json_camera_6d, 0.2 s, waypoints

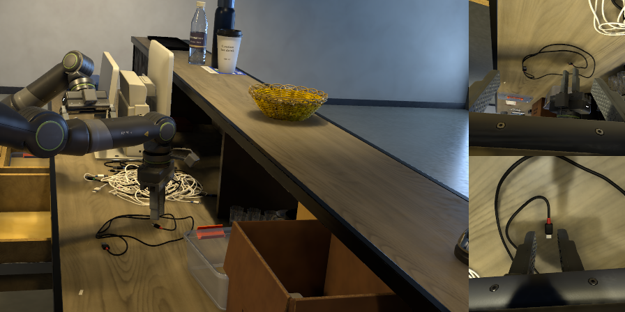R -184 134 1537, -4 95 31, -23 29 -93, 25. L -363 -52 1649, 26 91 -32, 85 -6 52, 110. Camera 600, 9 -96 -27
{"right": {"position": [-0.184, 0.134, 1.537], "rotation": [0.972, 0.108, -0.207, -0.230, 0.289, -0.929], "gripper": 0.025}, "left": {"position": [-0.363, -0.052, 1.649], "rotation": [-0.448, 0.408, 0.795, 0.855, -0.065, 0.515], "gripper": 0.110}}

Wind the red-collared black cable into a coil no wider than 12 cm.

{"right": {"position": [-0.184, 0.153, 1.543], "rotation": [0.975, 0.087, -0.205, -0.222, 0.315, -0.923], "gripper": 0.025}, "left": {"position": [-0.363, -0.052, 1.649], "rotation": [-0.448, 0.408, 0.795, 0.855, -0.064, 0.515], "gripper": 0.110}}
